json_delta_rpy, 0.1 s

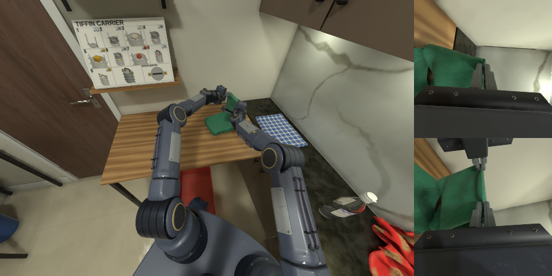R 771 216 212, 93 32 -18, 25 -19 95, 4. L 847 315 212, 91 -31 -29, 24 -19 95, 4. Base. Head 29 49. Camera 44 40 718, 58 32 -75, 48 -88 0

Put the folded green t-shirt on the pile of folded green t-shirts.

{"right": {"position": {"x": -4.5, "y": 3.9, "z": -2.3}, "rotation": {"roll": 0.1, "pitch": 0.4, "yaw": 0.0}, "grip": 0.00}, "left": {"position": {"x": -5.1, "y": 3.5, "z": -2.4}, "rotation": {"roll": 0.2, "pitch": 0.1, "yaw": 0.0}, "grip": 0.00}}
